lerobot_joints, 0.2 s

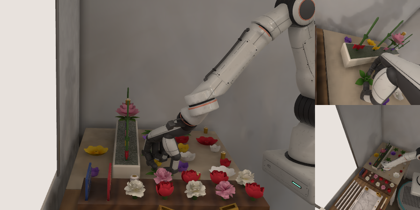R joints -6 18 120 -68 50 98, 587 -62 7, -1 0 -100, 44 -90 -1, 13, tips 24 42 154, 25 91 157, 9 62 105, -14 57 94, -30 56 84. Torso joints 430. Base. Camera 1029 1157 553, -32 -92 -24, -95 31 5
{"j1.pos": -6.0, "j2.pos": 17.8, "j3.pos": 119.5, "j4.pos": -68.2, "j5.pos": 50.4, "j6.pos": 98.2, "grip.pos": 9, "thumb_x.pos": 24.4, "thumb_y.pos": 42.3, "thumb_z.pos": 154.4, "index_x.pos": 24.9, "index_y.pos": 91.4, "index_z.pos": 156.6, "middle_x.pos": 8.7, "middle_y.pos": 61.6, "middle_z.pos": 105.4, "ring_x.pos": -14.1, "ring_y.pos": 57.1, "ring_z.pos": 93.6, "little_x.pos": -30.3, "little_y.pos": 55.7, "little_z.pos": 84.4, "t1.pos": 429.7, "forward.pos": 0.0, "left.pos": 0.0, "turn_left.pos": 0.0}

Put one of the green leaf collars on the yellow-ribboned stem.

{"j1.pos": -6.1, "j2.pos": 18.2, "j3.pos": 119.7, "j4.pos": -68.7, "j5.pos": 50.1, "j6.pos": 99.2, "grip.pos": 9, "thumb_x.pos": 24.2, "thumb_y.pos": 42.3, "thumb_z.pos": 154.2, "index_x.pos": 24.9, "index_y.pos": 91.2, "index_z.pos": 156.4, "middle_x.pos": 8.7, "middle_y.pos": 62.0, "middle_z.pos": 105.0, "ring_x.pos": -14.2, "ring_y.pos": 57.1, "ring_z.pos": 93.7, "little_x.pos": -29.9, "little_y.pos": 55.7, "little_z.pos": 84.5, "t1.pos": 429.8, "forward.pos": -0.1, "left.pos": -0.1, "turn_left.pos": 0.0}
